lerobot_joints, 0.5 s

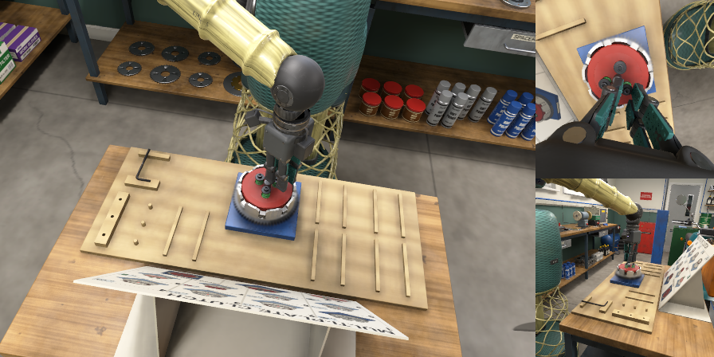R joints 132 19 62 103 -53 -73 7, 654 61 126, 0 -1 -100, -88 47 -1, 17. Torso joints 470. Camera 1171 104 752, -62 -8 -78, -23 97 8
{"j1.pos": 132.2, "j2.pos": 18.7, "j3.pos": 61.7, "j4.pos": 103.3, "j5.pos": -52.7, "j6.pos": -72.7, "j7.pos": 6.5, "grip.pos": 15, "t1.pos": 469.9}

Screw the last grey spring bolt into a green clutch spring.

{"j1.pos": 124.0, "j2.pos": 22.2, "j3.pos": 72.1, "j4.pos": 104.3, "j5.pos": -60.3, "j6.pos": -80.2, "j7.pos": -47.6, "grip.pos": 15, "t1.pos": 470.1}
